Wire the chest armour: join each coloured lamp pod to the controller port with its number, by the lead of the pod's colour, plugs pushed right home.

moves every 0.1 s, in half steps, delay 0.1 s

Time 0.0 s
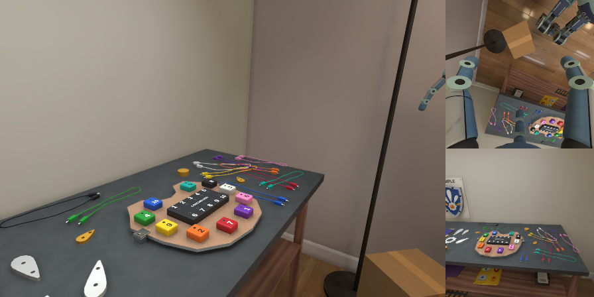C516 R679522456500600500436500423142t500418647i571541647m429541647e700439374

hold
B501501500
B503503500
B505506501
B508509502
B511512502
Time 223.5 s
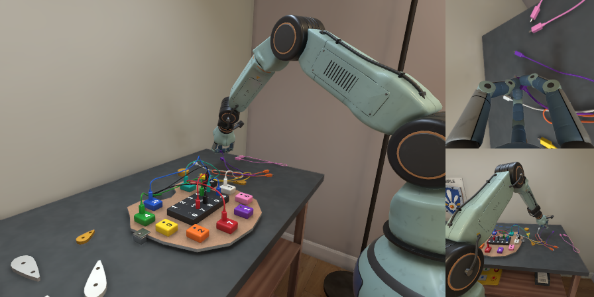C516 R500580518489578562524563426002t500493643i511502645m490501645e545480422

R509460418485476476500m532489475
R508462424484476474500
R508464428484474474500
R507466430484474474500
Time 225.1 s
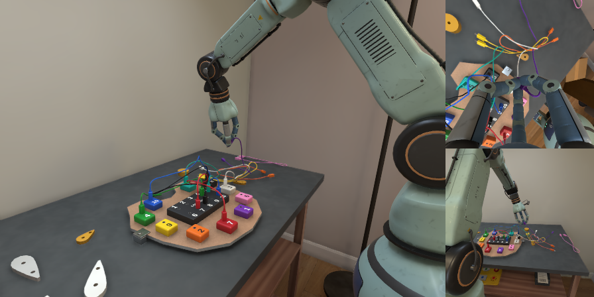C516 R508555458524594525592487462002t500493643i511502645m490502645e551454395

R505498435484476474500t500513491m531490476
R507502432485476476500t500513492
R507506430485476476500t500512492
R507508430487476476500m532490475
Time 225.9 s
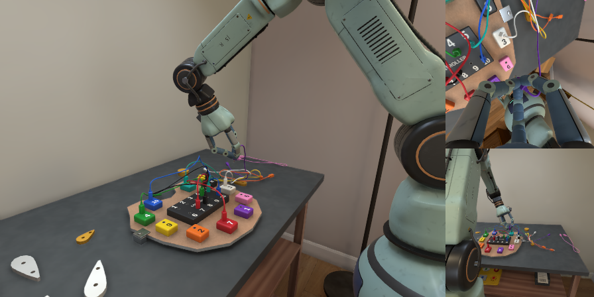C516 R511557428550585520586449503002t500493643i511502645m490502645e546454387

R508544422485476476500
R506556427487478476500i468491476
R503564449489482481500t500512493
R501562478492488489500i467491475
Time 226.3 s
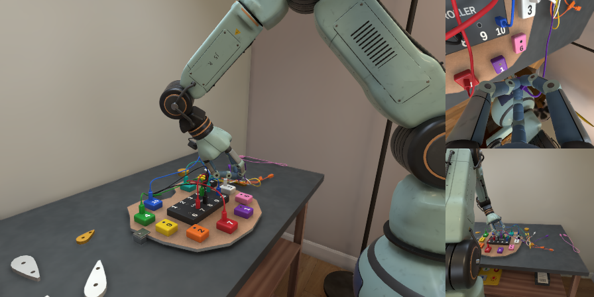C516 R513567413561577521573436523002t500493643i511502645m490502645e538459383

R501548494495496495500
R502530498t500518488i470487478m529487478
R500514500i471487478
hold
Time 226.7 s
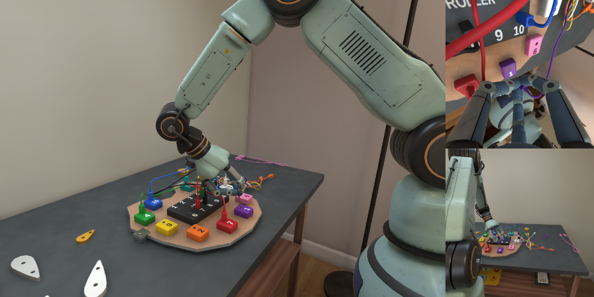C516 R514576411563575521570433527002t500493644i511502645m490501645e531465383

Rt500517489i471488479m529488479
Rt500516489m528488479
Ri472489479
Rt500516490i472489480m527489480
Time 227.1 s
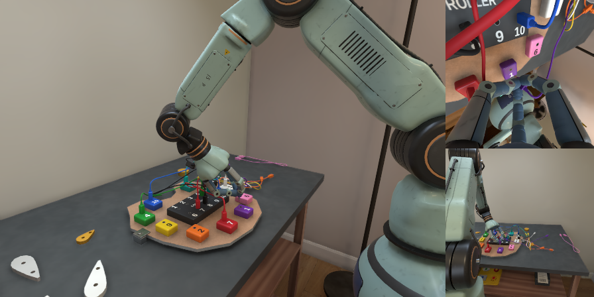C516 R514576411563575521570434527002t500493643i511501645m490501645e531465384

hold
hold
Rt500515490i473489481m527489481
hold
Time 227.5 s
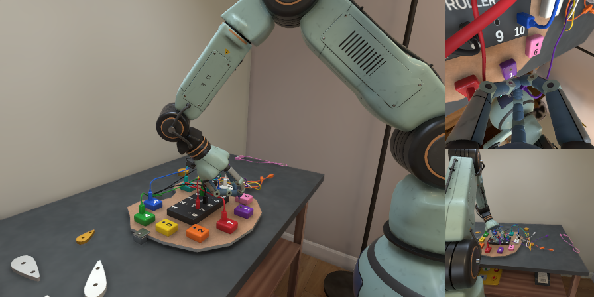C516 R514576411563575521570434527002t500494644i511501645m490502645e531465384

Ri474489482m526489482
Rt500514491i474490482
hold
hold
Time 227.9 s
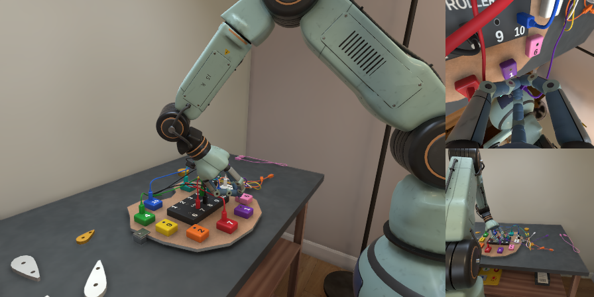C516 R514576411563575521570434527002t500493644i511502645m490502645e531465384

hold
Ri474490483m525490483
hold
hold
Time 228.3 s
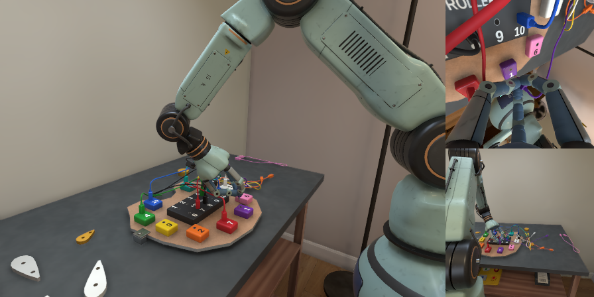C516 R514576411563575521570434527002t500493644i511502645m490502645e531465384

hold
Ri475490483
hold
Rt500513492
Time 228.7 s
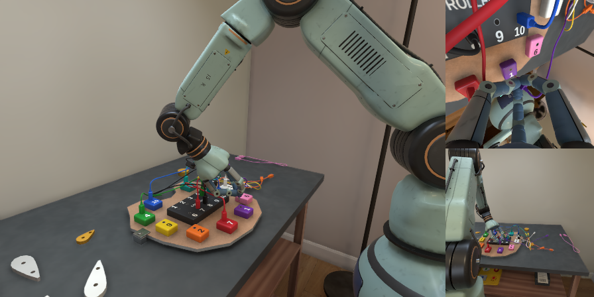C516 R514576411563575521570434527002t500493644i511502645m490502645e531465384

Rm524490484
hold
hold
Ri476491484
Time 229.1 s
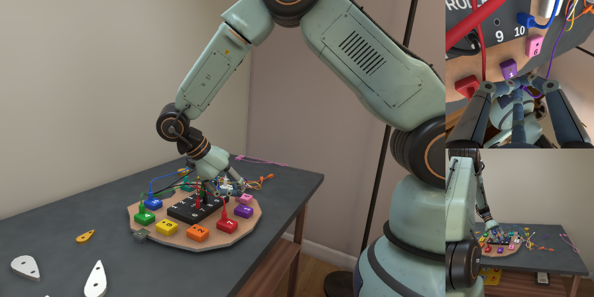C516 R514576411563575521570434527002t500493644i511502645m490502645e531465384

hold
Rm524491484
hold
hold
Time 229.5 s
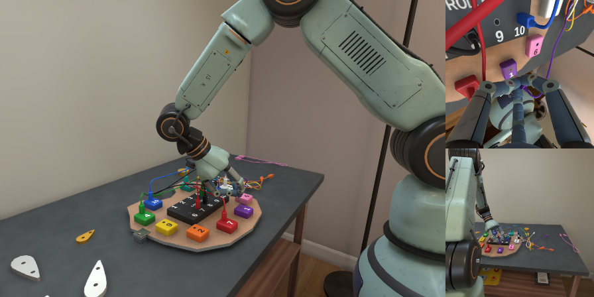C516 R514576411563575521570434527002t500493644i511502645m490502645e531465384

hold
hold
Rt500512492
hold
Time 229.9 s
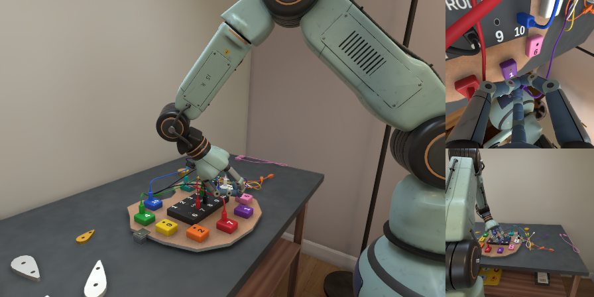C516 R514576411563575521570434527002t500493644i511502645m490502645e531465384

hold
Rt500513492
hold
Rm524490484
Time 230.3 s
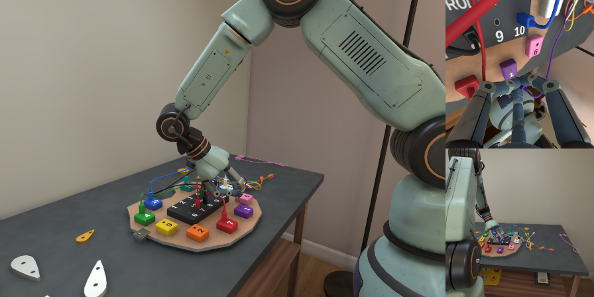C516 R514576411563575521570434527003t500493644i511502645m490502645e531465384

hold
hold
hold
R498512502499500496500
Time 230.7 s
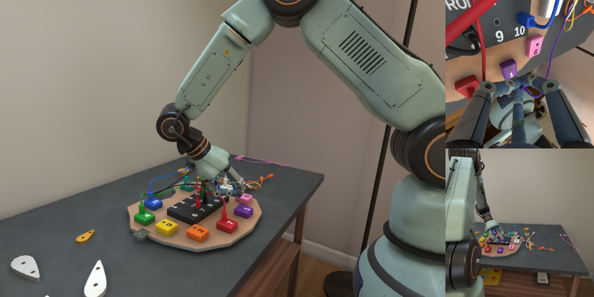C516 R514576411563575521570434527003t500493644i511502645m490502645e531465384

R498524502501500494500
R500526500
R506518499
R510516499
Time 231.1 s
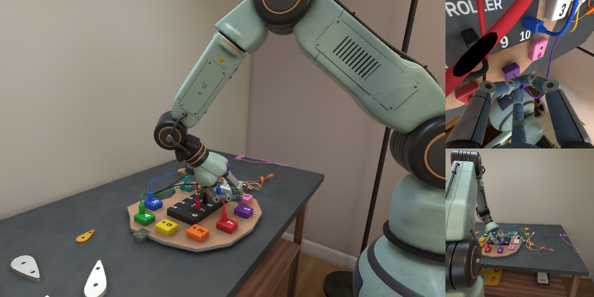C516 R514581411565573522568432527003t500493644i511502645m490502645e528469384

R510514497
R502512498
R498512498
R498514498
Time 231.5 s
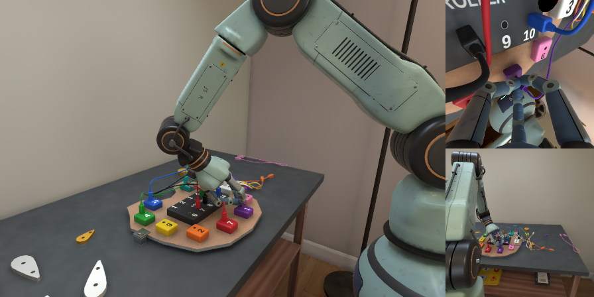C516 R515583411565573522568432527002t500494643i511502645m490502645e527470384

R502512500
R504510501i476490485m523490485
Rt500511493
Ri477490485
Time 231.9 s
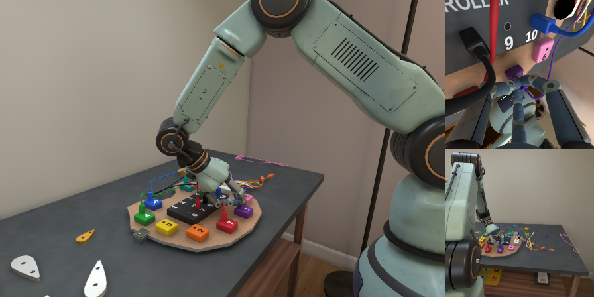C516 R515584411565573522568432527002t500494643i511503645m490502645e527470384

Rm523490485
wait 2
R502516502
R502522500
R502524500
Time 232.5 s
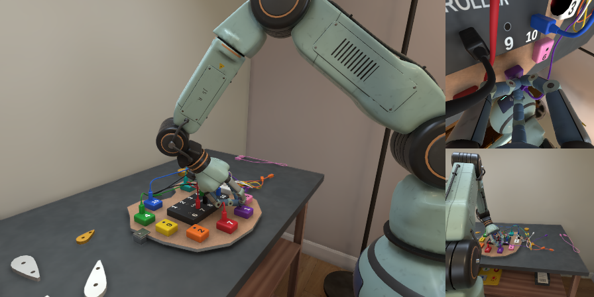C516 R514584411565573522568432527002t500495643i511503645m490503645e527470384

R504524501498500500500
R504524501i476488484m524488484
Rt500510493i475487483m525487483
Ri474486482m526486482
